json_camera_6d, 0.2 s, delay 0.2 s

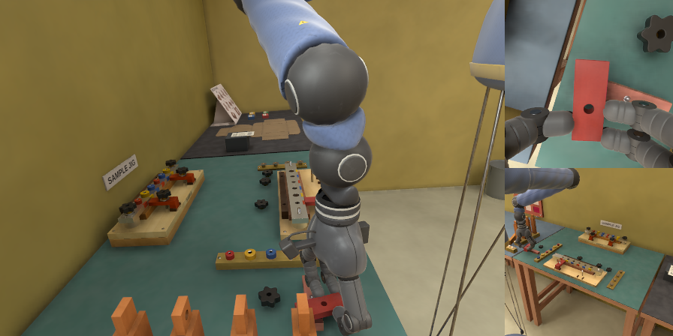R 132 228 464, 8 92 39, -21 -37 90, 24, tips 0 -25 158, 15 22 159, -15 22 159. Camera 426, -9 -93 -36
{"arm": {"position": [0.132, 0.228, 0.464], "rotation": [-0.974, 0.154, -0.164, -0.211, -0.370, 0.905], "gripper": 0.024, "thumb": [0.000, -0.025, 0.158], "index": [0.015, 0.022, 0.159], "middle": [-0.015, 0.022, 0.159]}}

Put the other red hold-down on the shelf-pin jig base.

{"arm": {"position": [0.142, 0.163, 0.523], "rotation": [-0.981, 0.146, -0.124, -0.171, -0.375, 0.911], "gripper": 0.010, "thumb": [0.000, -0.014, 0.152], "index": [0.015, 0.013, 0.155], "middle": [-0.015, 0.012, 0.156]}}
